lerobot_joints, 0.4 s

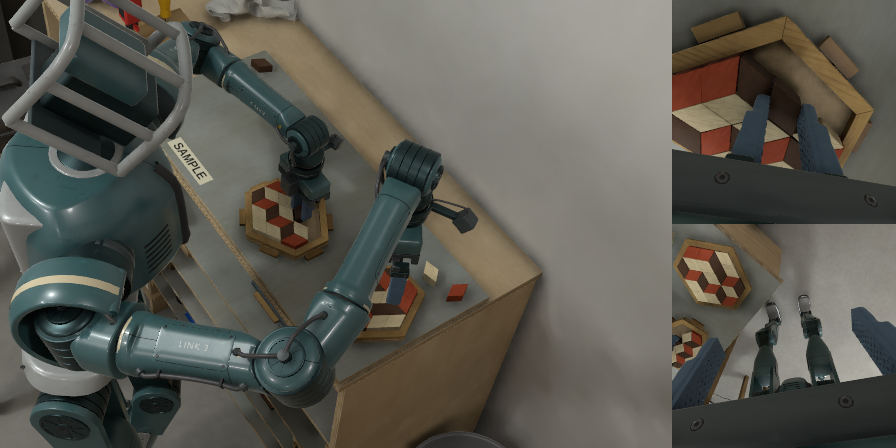R joints 104 19 -75 80 -80 111 -115, 476 -69 396, 0 0 -100, 0 -100 0, 110. L joints 18 63 -38 120 -121 89 -101, 341 312 52, -1 1 -100, 59 -81 -2, 26. Torso joints 503. Base. Camera 319 -927 1527, 5 63 -77, 100 3 8
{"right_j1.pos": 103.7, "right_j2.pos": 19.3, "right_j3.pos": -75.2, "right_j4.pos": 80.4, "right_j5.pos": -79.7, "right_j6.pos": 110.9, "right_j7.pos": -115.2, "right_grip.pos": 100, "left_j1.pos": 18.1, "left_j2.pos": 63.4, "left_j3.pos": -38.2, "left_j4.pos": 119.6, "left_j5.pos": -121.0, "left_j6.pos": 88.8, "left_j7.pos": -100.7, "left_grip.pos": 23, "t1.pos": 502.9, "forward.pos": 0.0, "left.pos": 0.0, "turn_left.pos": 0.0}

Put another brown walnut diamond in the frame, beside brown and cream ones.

{"right_j1.pos": 103.7, "right_j2.pos": 19.3, "right_j3.pos": -75.2, "right_j4.pos": 80.4, "right_j5.pos": -79.7, "right_j6.pos": 111.0, "right_j7.pos": -115.2, "right_grip.pos": 100, "left_j1.pos": 17.6, "left_j2.pos": 63.9, "left_j3.pos": -38.2, "left_j4.pos": 120.4, "left_j5.pos": -121.0, "left_j6.pos": 88.5, "left_j7.pos": -100.1, "left_grip.pos": 19, "t1.pos": 502.8, "forward.pos": -0.1, "left.pos": -0.1, "turn_left.pos": 0.0}
